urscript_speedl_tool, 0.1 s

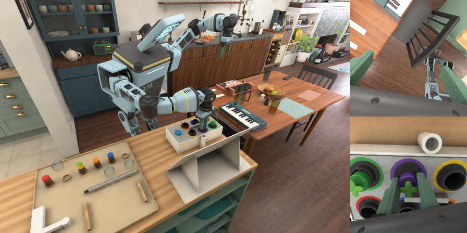R 178 652 817, 0 100 0, -72 0 -70, 28. L 364 367 1306, 0 100 0, -59 0 -81, 110. Base. Camera 756, 1 58 81, 100 -1 0

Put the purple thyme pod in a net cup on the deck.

speedl(in_tool([0.000, 0.000, 0.000, 0.00, 0.00, 0.00]), a=5) # right
rq_move(149) # right
speedl(in_tool([0.000, 0.000, 0.000, 0.00, 0.00, 0.00]), a=5) # left
rq_move(0) # left
set_base([0.000, 0.000, 0.00])
